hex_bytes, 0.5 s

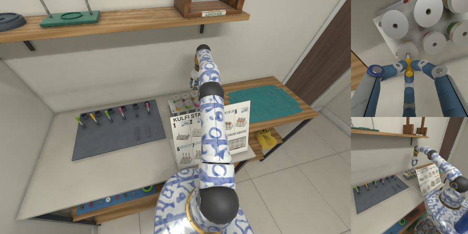R 131 595 750, -4 99 12, -80 -10 58, 8, tips 0 -13 146, 10 5 147, -10 5 147. Base. Head -14 50. Camera 763, 0 77 64, 100 0 0

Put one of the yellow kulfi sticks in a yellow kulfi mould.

8067F286E8048077FFFFF800800800800800800800800800800800800800800
